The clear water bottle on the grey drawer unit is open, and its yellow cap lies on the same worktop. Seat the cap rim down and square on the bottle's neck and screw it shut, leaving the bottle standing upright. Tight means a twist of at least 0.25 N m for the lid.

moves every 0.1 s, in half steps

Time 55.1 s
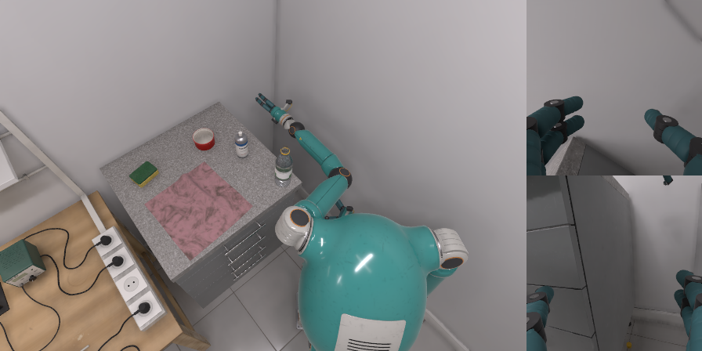C558 R565829416414500551551506586126t500425646i512574647m488574647e645819319 L494764519438503578548580536066t500542646i512459646m488459647e571759410

R501528498e501528498 L502530501e508512506
R500534500e500534500 L497536501e507516508
R500544500e497538501 L497546501e510504512
R500552500e496538500 L500550500e508514511
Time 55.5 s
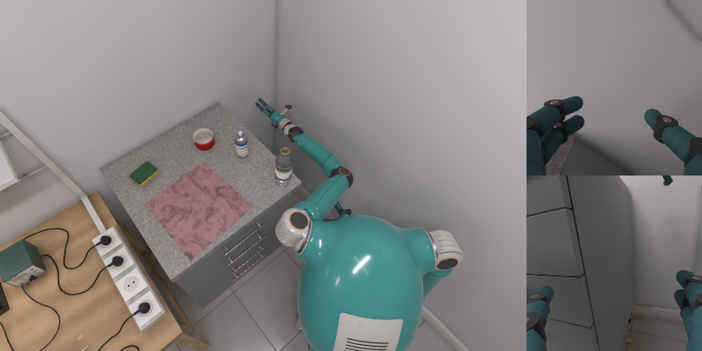C558 R565837416414500551551506586126t500425646i512574647m488574647e645826318 L494773519438503578549580536066t500542646i512459646m488459647e573762412

R500552500e497538501 L500552500497500501500e505532507
R500546500e500538500 L499548502e505532507
R500540500e500538500 L499540502e507526508
R500540500e500538500 L500540500e507526508
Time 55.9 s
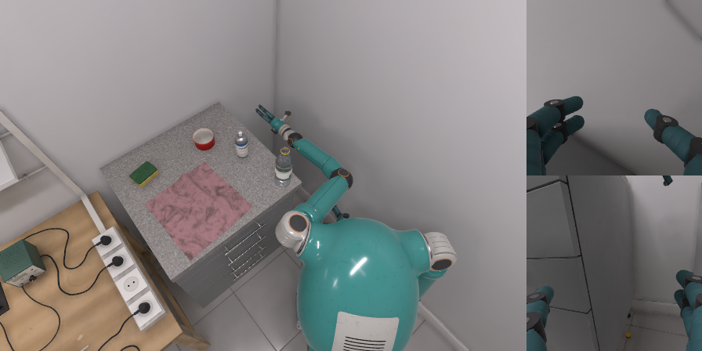C558 R565847416414500551551506586126t500425646i512574647m488574647e644835319 L494782520438504578549580535066t500542646i512459646m488459647e574768414

R500540500e502540501 L500540500e507524508
R500540500e502540501 L500542500e508526511
R500540500e502540501 L500538500e508526511
R500542500e502540501 L499540502e506528510
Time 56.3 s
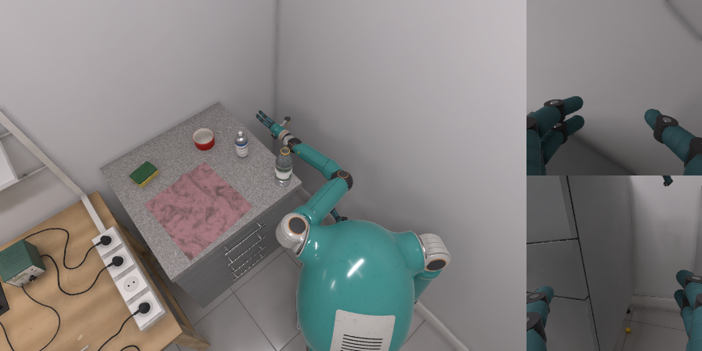C558 R565857416414500551551506586126t500425646i512574647m488574647e645843319 L494792520438504578549580535066t500542646i512459646m488459647e576774416

R500540500e502540501 L499542502e506528510
R500538500e502542501 L500540500e508528511
R500542500e502544501 L500540500e508530511
R500542500e502544501 L500540500e508530511
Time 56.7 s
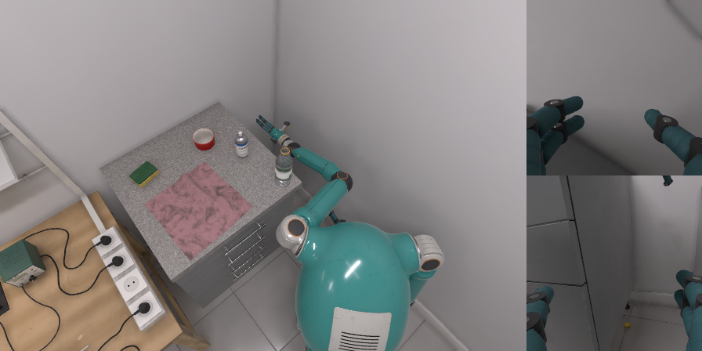C558 R565866416414500551551506586126t500425646i512574647m488574647e645852319 L494801520438504578549580535066t500542646i512459646m488459647e578780418

R500540500e502542501 L500542500e508530511
R500538500e502542501 L500538500e508530511
R499540502e502542501 L500538500e508530511
R499540502e502542501 L498538499e506530510
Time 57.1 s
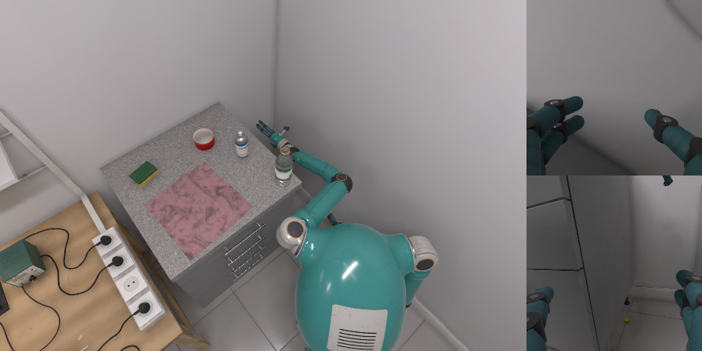C558 R565875416414500551551506586126t500425646i512574647m488574647e645862319 L494810520438504578549580535066t500542646i512459646m488459647e579787420

R500536500e502540501 L500536500e506528510
R500536500e502540501 L500534500e506528510
R500538500e502540501 L500536500e506530510
R500540500e502540501 L498538499502500501500e505532509
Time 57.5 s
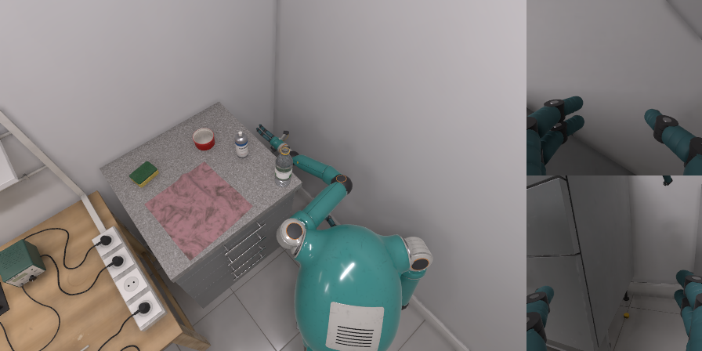C558 R565883416414500551551506586126t500425646i512574647m488574647e646871319 L494818520438504578549580535066t500542646i512459646m488459647e581793422

R500540500e500538500 L500538500e505532509
R500540500e499536502 L498538499e505534507
R500538500e503534504 L500536500e506532505
R500534500e514532507 L501532498e505528504
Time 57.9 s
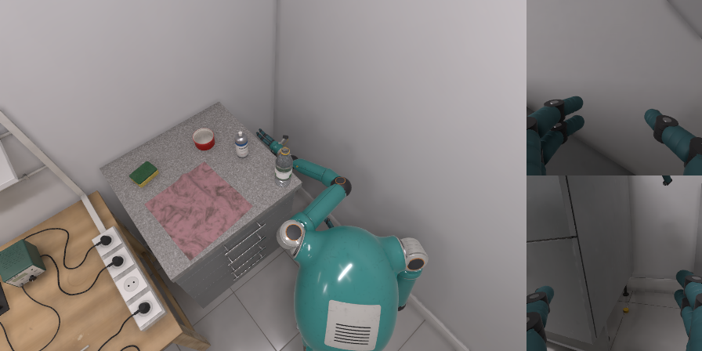C558 R565892416414500551551506586126t500425646i512574647m488574647e646879320 L494826520438503578548580535066t500542646i512459646m488459647e582800424

R500528500e523530511 L499528497e505524504
R500522500e526522515 L500520500e503520504
R500516500e519512511 L500514500
Re508504506
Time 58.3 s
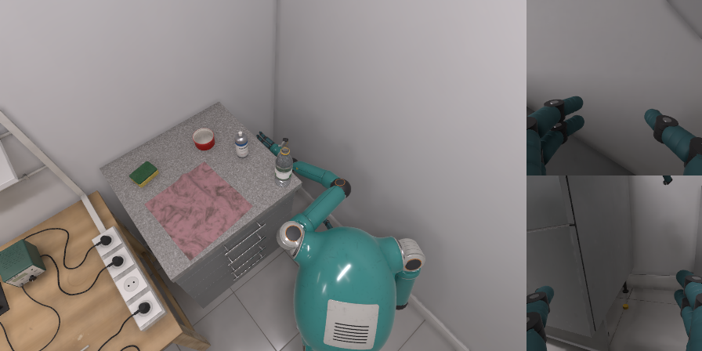C558 R565897416414500551551506586126t500425646i512574647m488574647e651883322 L494831519438503578548580535066t500542646i512459646m488459647e582804424

hold
L500502500
hold
hold
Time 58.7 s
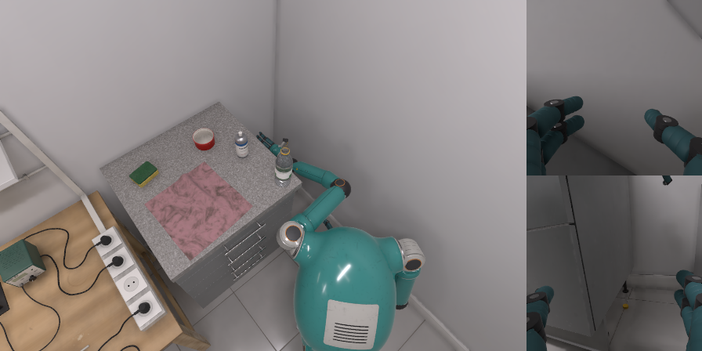C558 R565897416414500551551506586126t500425646i512574647m488574647e651883322 L494831519438503578548580535066t500542646i512459646m488459647e582805424

hold
R500498500 L500496500
R500490500e498492499 L500490500e500490500
R500480500e499484497 L498480499e499482497
R500470500e501478498 L498468499e497474496
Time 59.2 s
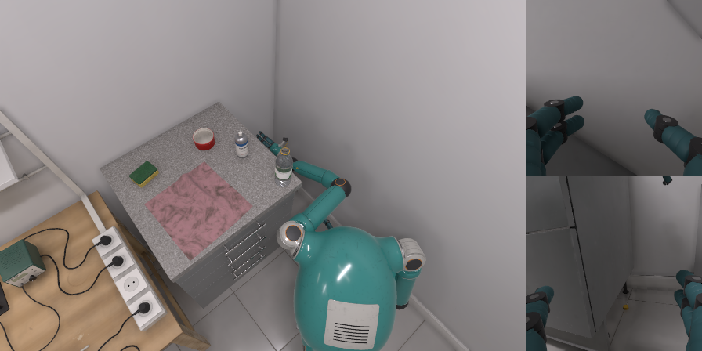C558 R565895416414500551551506586126t500425646i512574647m488574647e651882322 L494829519438503578548580535066t500542646i512459646m488459647e582803424

R500460500e503472499 L500460500501500498500e498464495
R500452500502500501500e503468499 L501450498e496456494
R500446500e504466500 L501442498502500501500e497450492
R500448500e504464500 L500446500e495452491
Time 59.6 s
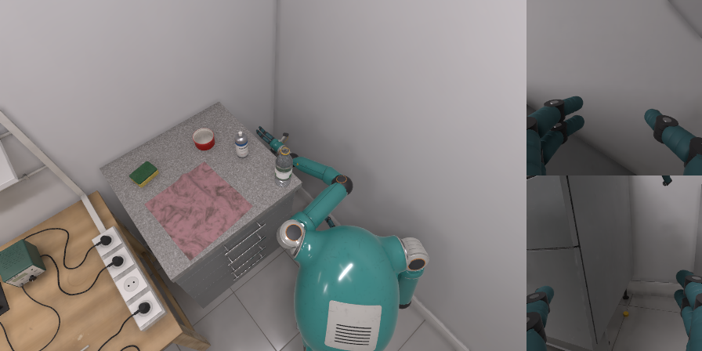C558 R565884416414499551551506586126t500425646i512574647m488574647e652875322 L494818519438503578549580536066t500542646i512459646m488459647e582793423

R500454500e502462501 L500454500e495460493
R500458500e498460499 L500458500e495464491
R500456500501500498500e498460499 L500454500e495462491
R500458500e498460499 L500456500e495462491
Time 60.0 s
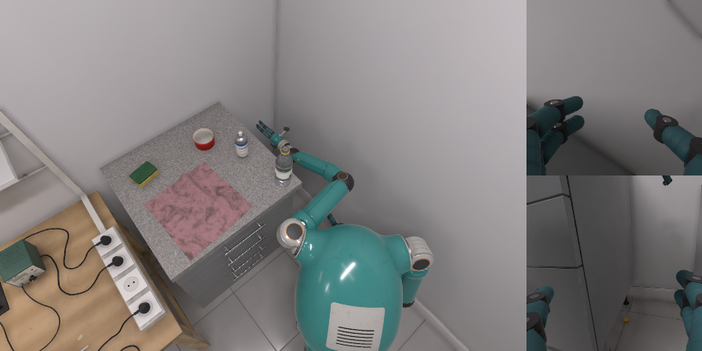C558 R565874416414499551551505586126t500425646i512574647m488574647e652867322 L494807519438502578548580536066t500542646i512459646m488459647e581784421

R500462500e498460499 L501462498e493466492
R499460502e498458499 L500460500e494466490
R500458500e496456500 L500460500e494468490
R500458500e496456498 L500458500e493466492
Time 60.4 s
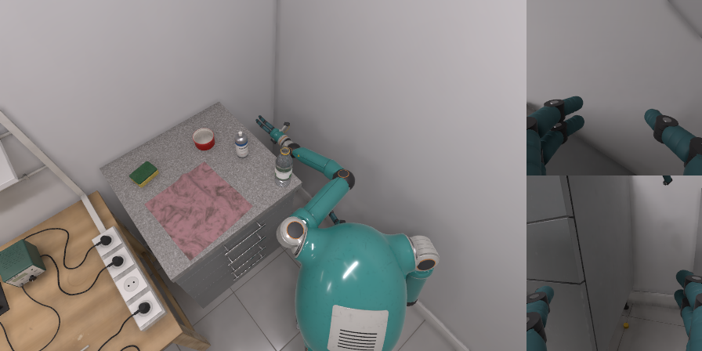C558 R565865416414499551551505586126t500425646i512574647m488574647e652857322 L494798519438502578548580536066t500542646i512459646m488459647e579777419

R500460500e496458498 L500462500e493468492
R500462500e496458498 L500462500e493470492
R500462500e496458498 L500460500e493470492
R502462501e496458498 L502462501e493470492
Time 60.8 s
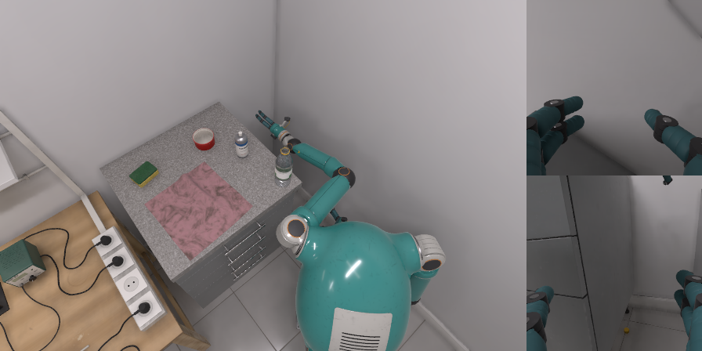C558 R565856416414499551551505586126t500425646i512574647m488574647e651848321 L494789519438502578548580536066t500542646i512459646m488459647e578770417

R502460501e496458498 L502462501e493470492
R499462502e494458499 L500464500e493474492
R500462500e494458499 L502464501e493474492
R500462500e496458498 L502462501e493474492
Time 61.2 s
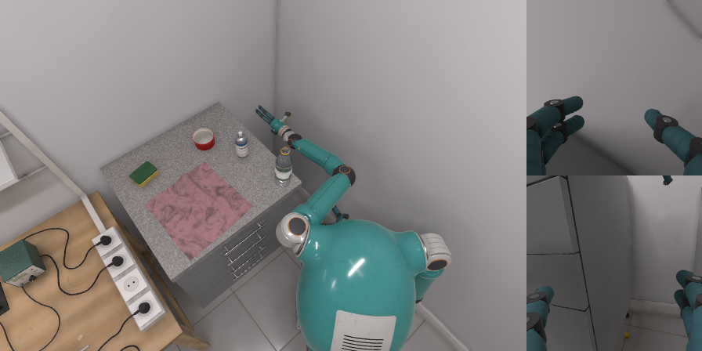C558 R565848417414499551551505586126t500425646i512574647m488574647e650839321 L494781519438502578548580536066t500542646i512459646m488459647e576763415

R500458500e496458498 L502460501e493472492
R500458500e496460498 L500460500e493474492
R500462500e496462498 L500462500e493476492
R500462500e498462499 L502464501e495476493
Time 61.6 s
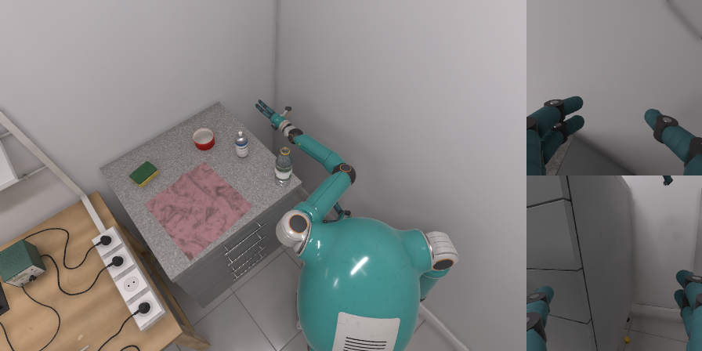C558 R565839417414499551551505586126t500425646i512574647m488574647e649830321 L494772519438502578548580536066t500542646i512459646m488459647e575758413

R500462500e496462498 L502464501e493480492
R500462500e496462498 L502464501e491492491
R500466500e495462497 L500468500e490504488
R500474500e493464496 L500476500498500499500e489500490
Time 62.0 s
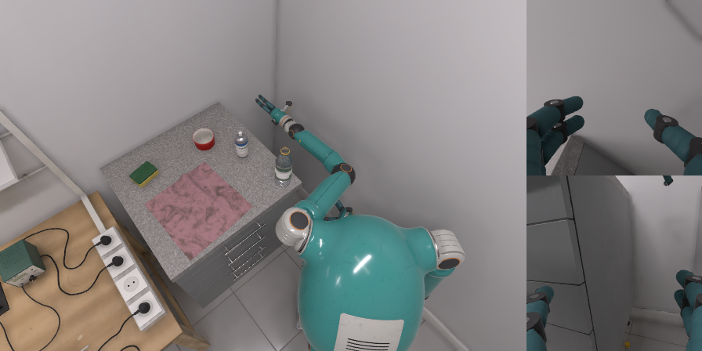C558 R565830417414499551551505586126t500425646i512574647m488574647e648822320 L494764519438502578548580536066t500542646i512459646m488459647e573756411

R500482500497500501500e495474497 L501484503e493492496
R499490497e496488498 Le496494498
L498500499
hold
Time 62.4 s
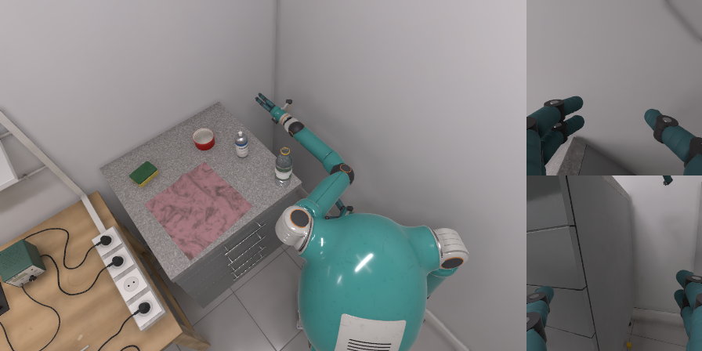C558 R565828416414500551551506586126t500425646i512574647m488574647e647818320 L494763519438503578549580536066t500542646i512459646m488459647e572755411

hold
hold
L495486484497496487500t500504500i500496500m500496500
L488470465491492473500t500506500i500494500m500494500
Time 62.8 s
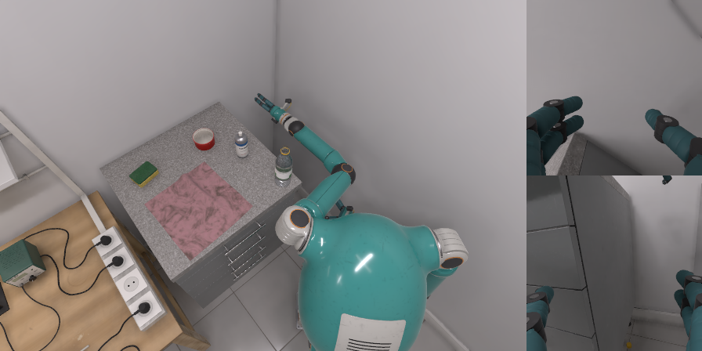C558 R565828416414500551551506586126t500425646i512574647m488574647e647818320 L493761517436508577553577535069t500544646i512457646m488458647e573753410

L481450444487488463500i500495500
R500500500 L474440430484482454500
L470434425483480454500e512360495
L469432427481482457500m500499500
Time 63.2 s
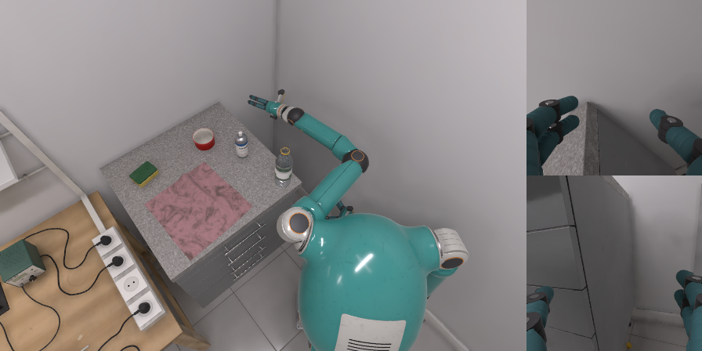C558 R565828416414500551551506586126t500425646i512574647m488574647e647818320 L490750504435534568569563535077t500547646i512453646m488454647e578729408

L466432428481480462500
L466428428481480462500
L466430428480480463500
L466430428482480464500e459414502
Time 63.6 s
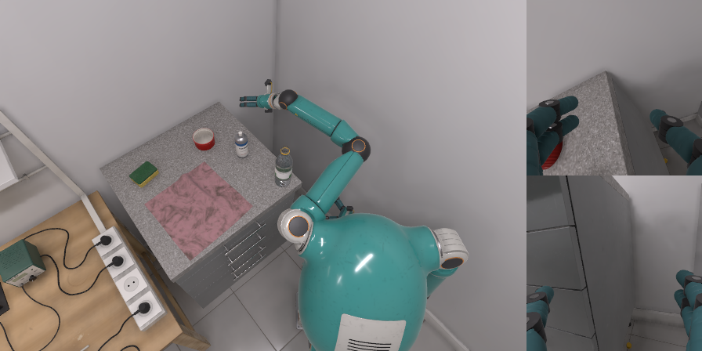C558 R565828416414500551551506586126t500425646i512574647m488574647e647818320 L483736488440561552580546538077t500548646i512453646m488453647e574709408

L468432429482480464500e455428505
L468434429481480466500e449454517
L469440427479480465500e439470528
L470444425478480463500e429474532
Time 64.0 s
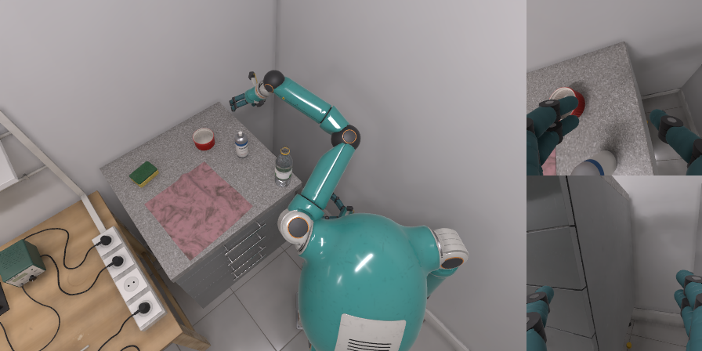C558 R565828416414500551551506586126t500425646i512574647m488574647e647818320 L476721470455583532584528547077t500548646i512453646m488453647e563698411

L471450419479480461500e423464525
L474460416479478456500
L482488413480478455500
L491520418484478456500
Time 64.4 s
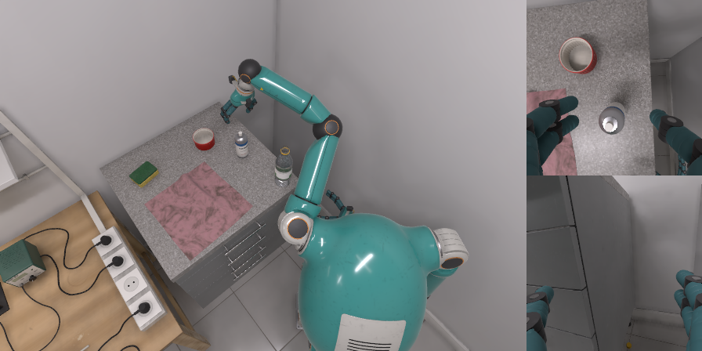C558 R565828416414500551551506586126t500425646i512574647m488574647e647818320 L472716451480597513581509557077t500548646i512453646m488453647e547688414

L502540441490484466500e476486499
L510546467493490479500e493498501
L509530487
L504510497499498497500
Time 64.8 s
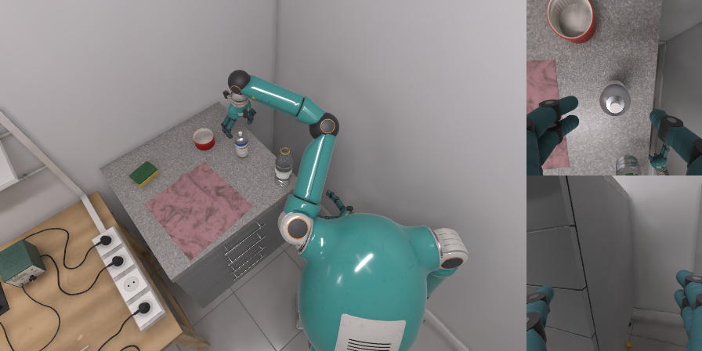C558 R565828416414500551551506586126t500425646i512574647m488574647e647818320 L473723444493599508578500563077t500548646i512453646m488453647e545687414

hold
hold
L499522502t500495500i500505500m500505500
L497546501
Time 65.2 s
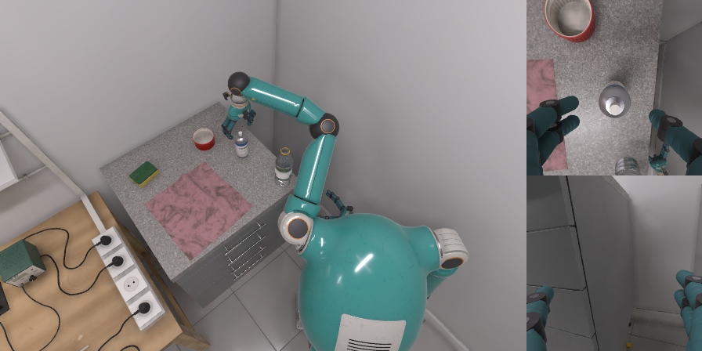C558 R565828416414500551551506586126t500425646i512574647m488574647e647818320 L473726444494599508578500563073t500545646i512455646m488455647e545688414

L497560501i500505500
L497558501t500496500i500505500m500505500
L499546502t500498500i500502500m500502500e508516506
L500530500t500491499i500507500m500507499
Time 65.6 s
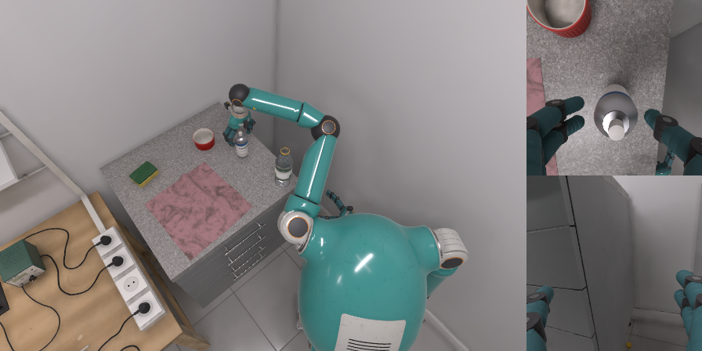C558 R565828416414500551551506586126t500425646i512574647m488574647e647818320 L473736444493599508578500563065t500542646i512460646m488460647e547694417

L500514500t500497500i500502500m500502500
Lt500491499i500508499m500508499
Lt500503500i500499500m500499500
Lt500503500
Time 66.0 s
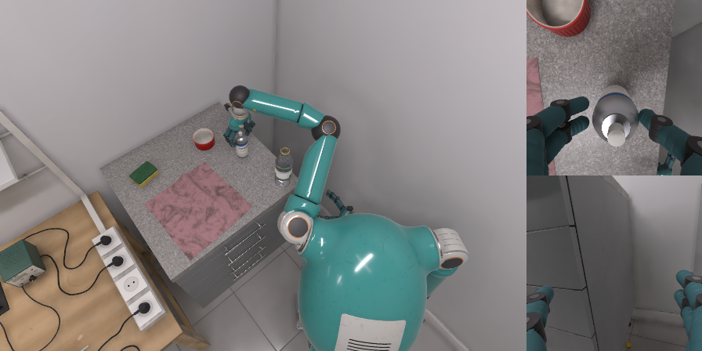C558 R565828416414500551551506586126t500425646i512574647m488574647e648818320 L473738444493599508578500563055t500536645i512464646m488464646e547694417

Lt500505500
Lt500495500i500505500m500505500
Lt500495500i500505500m500505500
Lt500495500i500505500m500505500
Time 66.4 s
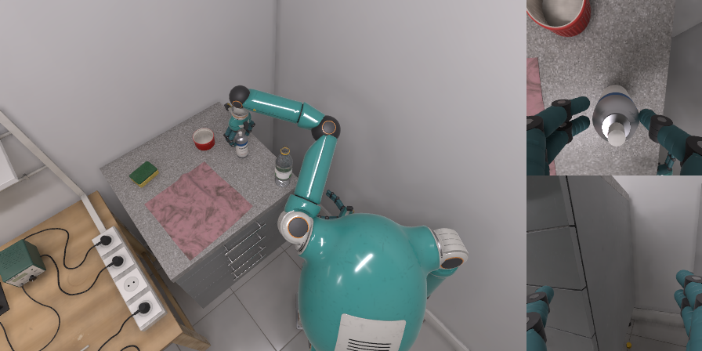C558 R565828416414500551551506586126t500425646i512574647m488574647e648818320 L473738444493599508578500563051t500535645i512467646m488466646e547694417

Lt500495500i500505500m500505500
Lt500501500i500505500m500505500
Lt500501500i500505500m500505500
Li500505500m500500501
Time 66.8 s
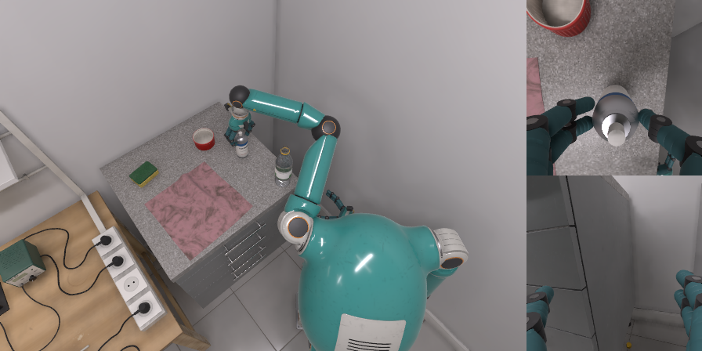C558 R565828416414500551551506586126t500425646i512574647m488574647e648818320 L473738444493599508578500563047t500535645i512472647m488471647e547694417

Li500505500m500499500
Li500505500
Li500505500
Lt500492499i500505499m500507499
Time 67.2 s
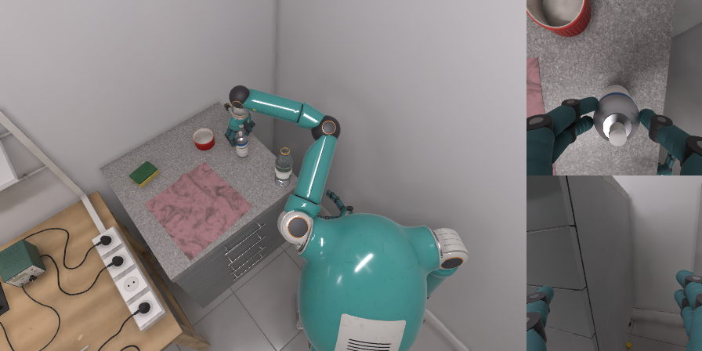C558 R565828416414500551551506586126t500425646i512574647m488574647e647818320 L473738444493599508578500563046t500535645i512475647m488470647e547694417

Lt500483496i500510497m500513497
Lt500476493i500515494m500517495
Li500516495
Lt500477494i500517495m500517496
Lt500478494
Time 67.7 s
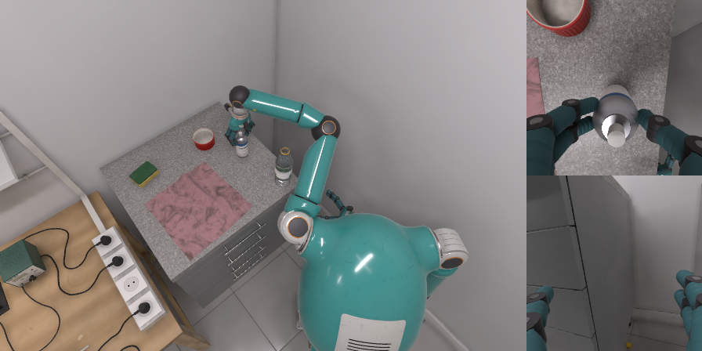C558 R565828416414500551551506586126t500425646i512574647m488574647e647818320 L473738444493599508578500563041t500532645i512476646m488473646e547694417

hold
R500502500 L502498501500502500500
R504512497 L509480504499504502500
R510526494 L522460509498506504500
